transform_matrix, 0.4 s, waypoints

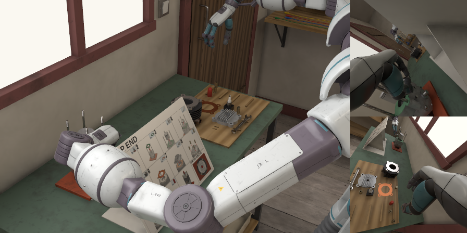R 577 -706 274, 0 0 -100, 65 76 0, 56, tips 21 20 153, 30 96 154, 6 96 155. L 762 81 151, 26 -51 -82, 34 84 -42, 0, tips 24 -43 133, 27 -71 136, 9 -56 78. Base. Camera 178 1207 1038, 25 -82 -51, -95 -31 3
right matrix: -0.763 0.647 -0.001 0.577 0.647 0.763 0.001 -0.706 0.001 0.000 -1.000 0.274; gripper: 0.056; thumb: 0.021 0.020 0.153; index: 0.030 0.096 0.154; middle: 0.006 0.096 0.155
left matrix: -0.904 0.342 0.258 0.762 0.173 0.842 -0.510 0.081 -0.392 -0.417 -0.820 0.151; gripper: 0.000; thumb: 0.024 -0.043 0.133; index: 0.027 -0.071 0.136; middle: 0.009 -0.056 0.078
base: 0.000 0.000 0.000

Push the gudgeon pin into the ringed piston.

right thumb: 0.022 0.019 0.153
left matrix: -0.901 0.345 0.264 0.771 0.171 0.840 -0.514 0.079 -0.400 -0.418 -0.816 0.151; thumb: 0.025 -0.052 0.130; index: 0.029 -0.059 0.129
